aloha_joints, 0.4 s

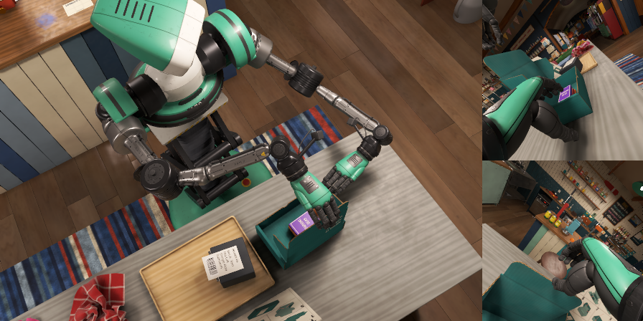R joints 100 7 -77 72 38 -78 64, 653 58 1197, 38 -1 -93, 93 0 38, 37, tips 15 21 124, 21 73 125, 4 73 125, -12 74 122, -27 76 109. L joints 45 33 -16 62 103 -94 -80, 532 214 950, -1 -50 -87, -6 87 -50, 88, tips 15 5 124, 21 -98 125, 4 -98 125, -12 -99 122, -27 -95 107. Torso joints 291. Base. Camera 926 -293 2395, -40 20 -89, 60 79 -9
[0.777, 0.570, -0.285, 1.087, 1.796, -1.638, -1.403, 0.92, 0.015, 0.005, 0.124, 0.021, -0.098, 0.125, 0.004, -0.098, 0.125, -0.012, -0.099, 0.122, -0.027, -0.095, 0.107, 1.751, 0.127, -1.339, 1.250, 0.663, -1.366, 1.109, 0.39, 0.015, 0.021, 0.124, 0.021, 0.073, 0.125, 0.004, 0.073, 0.125, -0.012, 0.074, 0.122, -0.027, 0.076, 0.109, 0.291, 0.000, 0.000, 0.000]

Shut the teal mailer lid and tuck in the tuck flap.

[0.819, 0.533, -0.311, 0.964, 1.783, -1.675, -1.504, 0.92, 0.015, 0.004, 0.124, 0.021, -0.099, 0.125, 0.004, -0.099, 0.125, -0.012, -0.099, 0.122, -0.028, -0.098, 0.105, 1.693, 0.142, -1.379, 1.309, 0.574, -1.369, 1.211, 0.39, 0.015, 0.021, 0.124, 0.021, 0.073, 0.125, 0.004, 0.073, 0.125, -0.012, 0.073, 0.122, -0.027, 0.075, 0.109, 0.291, 0.000, 0.000, 0.000]
